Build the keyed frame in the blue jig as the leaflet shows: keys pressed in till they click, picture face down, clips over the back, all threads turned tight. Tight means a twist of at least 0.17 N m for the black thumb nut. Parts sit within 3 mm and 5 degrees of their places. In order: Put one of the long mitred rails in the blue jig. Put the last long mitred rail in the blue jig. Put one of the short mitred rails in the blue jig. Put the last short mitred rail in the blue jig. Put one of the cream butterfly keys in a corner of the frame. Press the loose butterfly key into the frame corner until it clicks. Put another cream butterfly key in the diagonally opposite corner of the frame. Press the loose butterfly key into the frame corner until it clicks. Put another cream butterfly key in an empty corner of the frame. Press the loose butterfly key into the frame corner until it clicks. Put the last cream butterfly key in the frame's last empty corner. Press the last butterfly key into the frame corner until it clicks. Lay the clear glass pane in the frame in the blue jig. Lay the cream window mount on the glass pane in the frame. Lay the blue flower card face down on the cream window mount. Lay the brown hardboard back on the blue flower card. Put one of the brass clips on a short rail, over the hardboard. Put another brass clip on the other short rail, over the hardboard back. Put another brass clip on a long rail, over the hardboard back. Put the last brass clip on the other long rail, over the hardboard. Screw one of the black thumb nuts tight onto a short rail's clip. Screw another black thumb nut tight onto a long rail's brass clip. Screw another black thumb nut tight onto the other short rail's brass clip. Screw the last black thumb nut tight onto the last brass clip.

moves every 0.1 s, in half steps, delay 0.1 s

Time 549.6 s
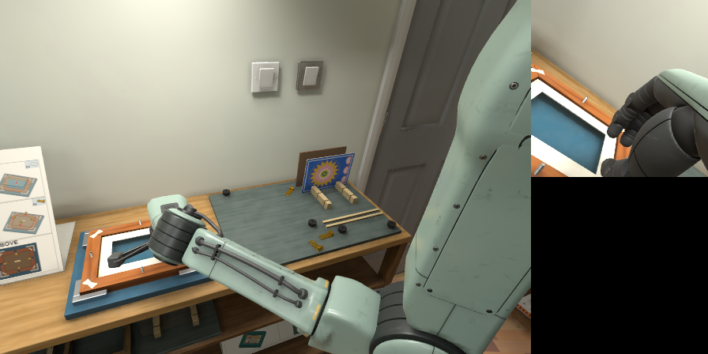C531 R452622379487594532465465587022t519535648i530577650m508577650r487548579e550582298

R589482566497500498500t500502500i500496500m500496500
R585482564497500498500t500498500i501500500m500501500
R582482562497502498500t501503499i500499499m500499499r500500499
R581482563497502498500t500501500i500499500m500498500r500500501
R584482566496500495500t500499500i499500500m500501500r500500501
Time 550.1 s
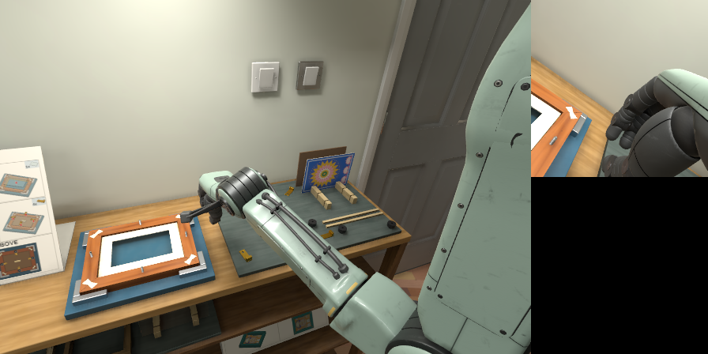C531 R476617397488595528465470589016t520539648i531573649m508574649r487548579e554582291

R586482567496500495500t500502500i500499500m500499500r500500499
R586482567497502498500t501506499i500496499m500498499r500500496
R589482566497502498500
R593480571496500495500m500498499r500500496
R596480573494500494500t499497501i500502501m500501501r500500503
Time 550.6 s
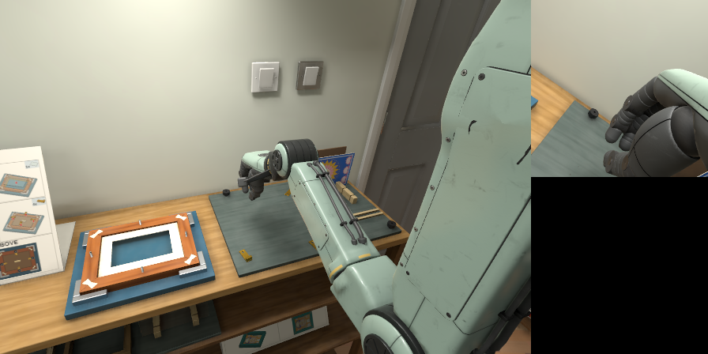C531 R500612415490597524464474590008t520544647i531569649m508572648r487548576e548582295

R598478574495502497500t499498501i500502501m500501501
R600478575495502497500t499496501i500502501m500502501
R600478575495500497500t500498501m500500501
R598480574493500496500i500501500
R598480574493502496500
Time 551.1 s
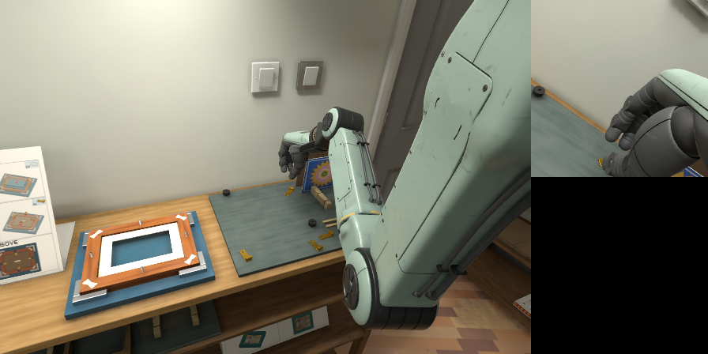C531 R527607435491598518463480591013t519540649i531572650m508573650r487548579e546582314

R597478576496502495500
R597478576496500495500
R598478574495500497500
R597480571495502497500
R590486567495502497500
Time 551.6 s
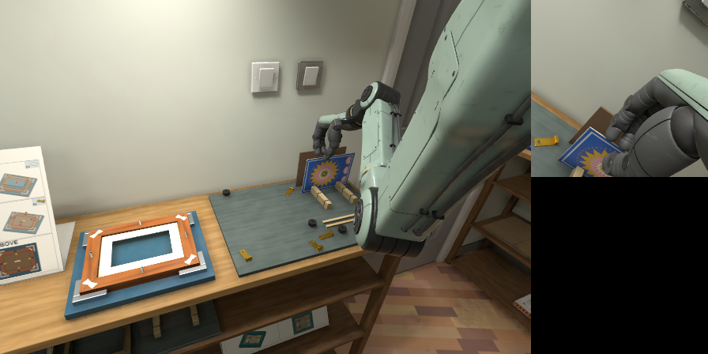C531 R554601456494599513463486592013t520540649i531572650m508572650r487548579e554574339

R571498553
R546510535499500497500
R523512516
hold
hold
